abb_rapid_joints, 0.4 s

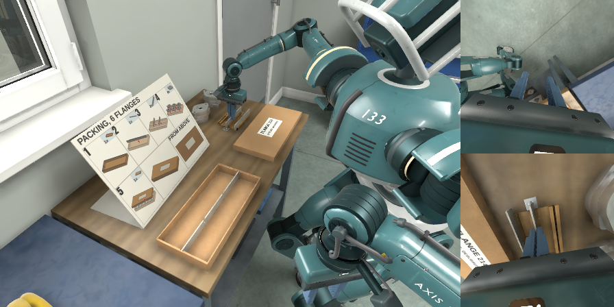R joints 57 103 -77 109 91 -69 -44, 291 -519 35, 0 1 -100, 78 -63 0, 2. L joints 90 79 -73 133 102 -102 -34, 310 298 180, 0 0 -100, 100 0 0, 36. Torso joints 255. Base. Camera 515 497 679, -16 -76 -63, -98 21 0
T_ROB_R: MoveAbsJ [56.9,103.2,-76.8,109.5,91.0,-69.5,-44.3], vmax, fine, tool0;
T_ROB_R: g_MoveTo 2.0;
T_ROB_L: MoveAbsJ [89.9,78.5,-73.1,133.0,101.9,-102.2,-34.4], vmax, fine, tool0;
T_ROB_L: g_MoveTo 36.3;
Set_torso [255.4];
Set_base [0.0,0.0,0.0];

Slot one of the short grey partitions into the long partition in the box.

T_ROB_R: MoveAbsJ [57.8,104.2,-74.7,110.1,92.2,-72.2,-44.6], vmax, fine, tool0;
T_ROB_R: g_MoveTo 0.0;
